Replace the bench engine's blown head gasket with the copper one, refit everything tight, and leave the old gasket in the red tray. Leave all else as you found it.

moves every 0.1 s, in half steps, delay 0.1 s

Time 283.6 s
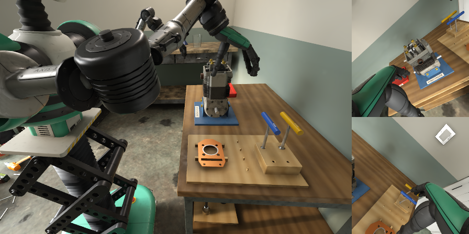C531 R544542382499600500600501500096t515488623i521606624m504606625r487607622l472604602e482518308 L495545471500600500400500502096t515512623i521394624m504394625r487393622l472396602e416556494

hold
E493510
E478536
E456570
E438600
E429613
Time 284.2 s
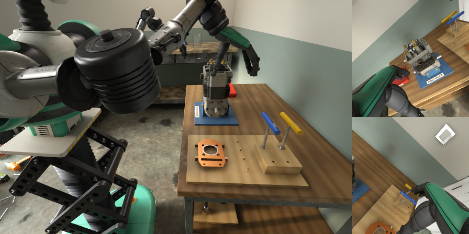C531 R544542382499600500600501500096t515488623i521606624m504606625r487607622l472604602e482518308 L495545471500600500400500502096t515512623i521394624m504394625r487393622l472396602e416556494

E435604
E453575
hold
hold
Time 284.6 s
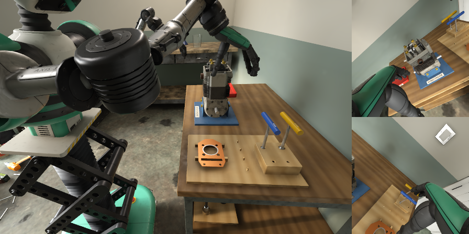C531 R544542382499600500600501499096t515488623i521606624m504606625r487607622l472604602e482518308 L495545471500600500400500502096t515512623i521394624m504394625r487393622l472396602e416556494

hold
hold
hold
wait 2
R498492500e498488500 L498494500
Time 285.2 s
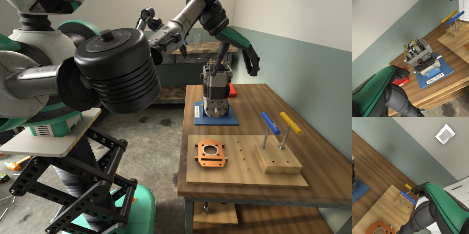C531 R544542382499600500600501499096t515488623i521606624m504606625r487607622l472604602e482518308 L495545471500600500400500502096t515512623i521394624m504394625r487393622l472396602e416556494

R498480500e494466498 L498482500e502486498
R498462500500500498500e488444496 L498466500e502472496
R498450498e484430498 L498452500500500498500e500458496
R498442498e482424502 L496442500e498446500
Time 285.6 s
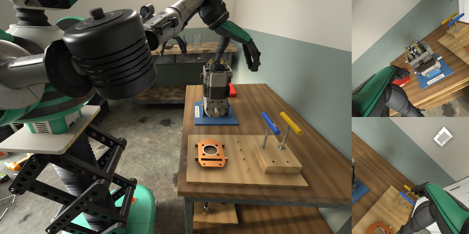C531 R544535382500600500600500499096t515488623i521606624m504606625r487607622l472604602e480508308 L495539471500600500400500502096t515512623i521394624m504394625r487393622l472396602e416551494

R498442500e484428504 L498442498e500444502
R500450500e486438504 L500450500e500448500
R500454500e488442504 L502452500e498450500
R502456500e488446504 L500456500e496454498
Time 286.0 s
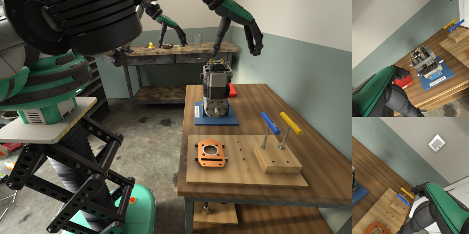C531 R543526382500600500600500500096t515488623i521606624m504606625r487607622l472604602e477497309 L494529471501600500400501502096t515512623i521394624m504394625r487393622l472396602e416543494

R500456500e490446504 L500456500e496454498
R500456500e490446504 L500456500e496454498
R500458500e490446504 L500456500e498452498
R500460500e490448504 L500458500e498454498
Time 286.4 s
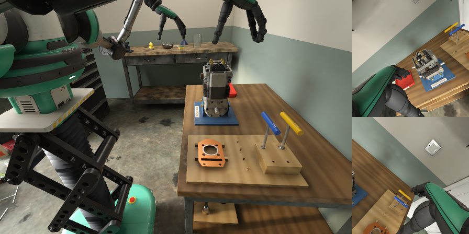C531 R544515382500600500600500499096t515488623i521606624m504606625r487607622l472604602e475484310 L494519471500600500400500502096t515512623i521394624m504394625r487393622l472396602e415531494

R500460500e492448502 L502460500e498456498
R502462500e492450502 L502462500500500502500e498458498
R502470498e494452502 L500470500e496464494
R500486500500500502500e496468500 L500482500e496480494
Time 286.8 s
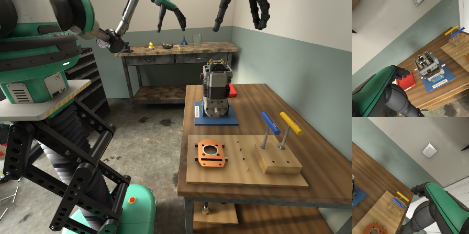C531 R544509382500600500600500499096t515488623i521606624m504606625r487607622l472604602e473476310 L495512471500600500400500502096t515512623i521394624m504394625r487393622l472396602e415524494

Re498488500 L500496498
R500504500
hold
hold
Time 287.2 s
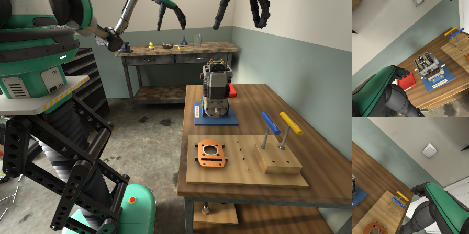C531 R544508382499600500600501499096t515488623i521606624m504606625r487607622l472604602e473472311 L495512471500600500400500502096t515512623i521394624m504394625r487393622l472396602e414522493

hold
B500501500
B503506499
B509515497
B516526495
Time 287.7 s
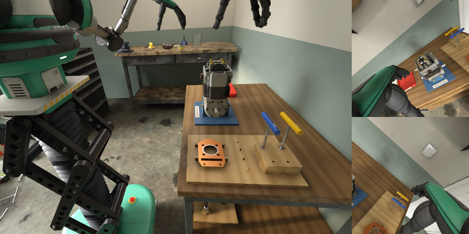C531 R544508383499600500600501499096t515488623i521606624m504606625r487607622l472604602e474472313 L495511472500600500400500502096t515512623i521394624m504394625r487393622l472396602e416522495

B522537494
B527546493
B531553491
B534557490
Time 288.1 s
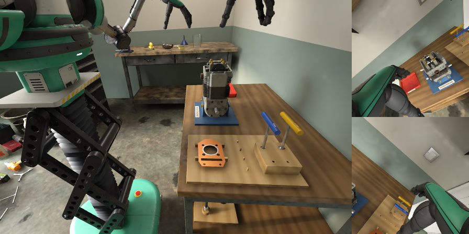C531 R552508393499600501600501498096t515488623i521606624m504606625r487607622l472604602e480472323 L504511483500600500400500504096t515512623i521394624m504394625r487393622l472396602e425522506

B536560489
B536561489
B536560489
B534557490
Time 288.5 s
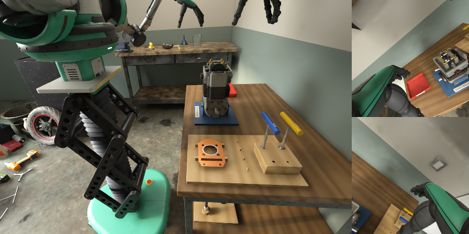C531 R567508413499600500600501495096t515488623i521606624m504606625r487607622l472604602e493472344 L522511504500600500400500507096t515512623i521394624m504394625r487393622l472396602e443522529

B531553491
B527546492
B522537494
B516527495
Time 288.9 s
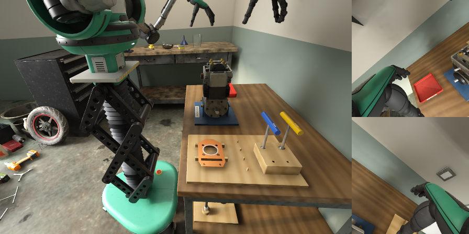C531 R582508430499600500600501492096t515488623i521606624m504606625r487607622l472604602e505472363 L539512523499600499400499509096t515512623i521394624m504394625r487393622l472396602e460522549

B510517497
hold
hold
hold
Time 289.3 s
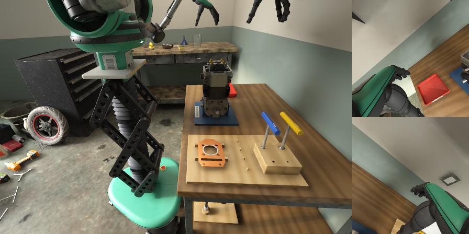C531 R587508437499600500600501491096t515488623i521606624m504606625r487607622l472604602e510472370 L545512529499600499401499510096t515512623i521394624m504394625r487393622l472396602e467522556

hold
hold
hold
Rt501492497i501512495m500514497r499513495l497507496
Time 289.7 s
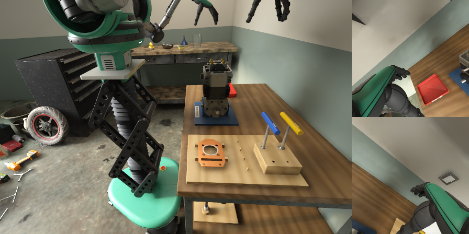C531 R586508435499600500600501491096t515488623i521606624m504606625r487607622l472604602e510472370 L544511528500600500401500510096t515512623i521394624m504394625r487393622l472396602e466522556

Rt501491497m500520494r498519491l496507495
Rm500518494r498519491l496506495
Rm500512495r498512494l497506496
Rm500508497r499505497
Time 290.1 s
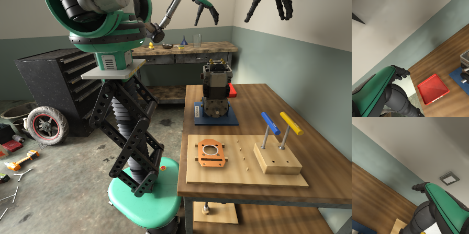C531 R586508435499600500600501491096t516480620i522616620m504627620r485627613l468609599e510472370 L545511528500600500401500510096t515512623i521394624m504394625r487393622l472396602e467522556

Rm500507498l498506495
hold
hold
hold
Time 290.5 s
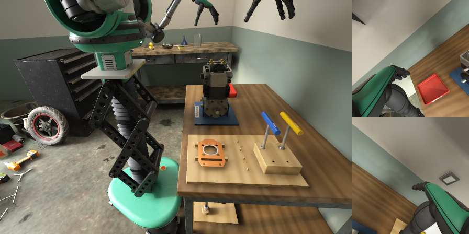C531 R586508436499600500600501491096t516479620i522616620m504635617r485630611l467614595e510472370 L545511528500600500401500510096t515512623i521394624m504394625r487393622l472396602e467522556

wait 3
R498498498
hold
hold
Rl500502498
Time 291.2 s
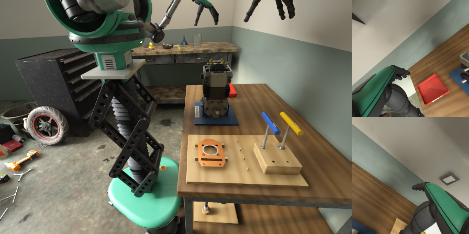C531 R586508435499600500600501491096t516479620i522616620m504635617r485630611l467614595e510472369 L545511528500600500401500510096t515512623i521394624m504394625r487393622l472396602e467522556

R500500500
hold
R500502502
R496504504504500504500
R493508509509498505500
R487512513515498509500e499506490
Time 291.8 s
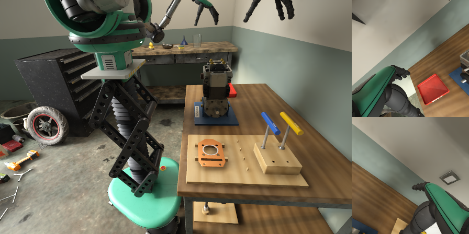C531 R585509436497600503600503492096t516479620i522616620m504635617r485630611l467615595e510473369 L545511528500600500401500510096t515512623i521394624m504394625r487393622l472396602e467522556

R484516518519498512500e499504490
R478518522524498516500e499506488
R474520528530496519500e501510488
R469518533534498523500e499512484
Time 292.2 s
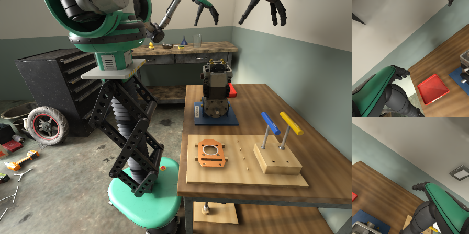C531 R581512441487597518599515495096t516479620i522616620m504635617r485630611l467615595e510474367 L545511528500600500401500510096t515512623i521394624m504394625r487393622l472396602e466522556

R467514537540500524500e496514478
R461510540545500528500e496518476
R460500542549502532500e494518474
R460492542553504535500e495516472
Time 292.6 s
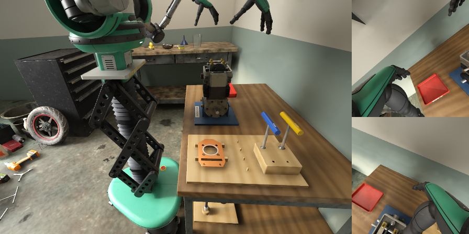C531 R573514450469584545594534502096t516479620i522616620m504635617r485630611l467615595e509477363 L545511528500600500401500510096t515512623i521394624m504394625r487393622l472396602e467522556

R460482542558508537500e496518474
R463472537562512541500e491524467
R471458533564516544500e491526469
R480448524567520548500e489524467
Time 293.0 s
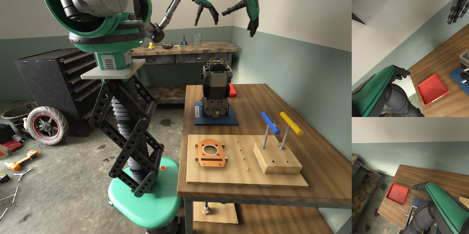C531 R565507459455547576582555514096t516479620i522616620m504635617r485630611l467615594e507481357 L545511528500600500401500510096t515512623i521394624m504394625r487393622l472396602e467522556

R489436515567524552500e487524467
R504432500569528556500e487526467
R519430486569530558500e485526467
R535434469568534562500e483526465
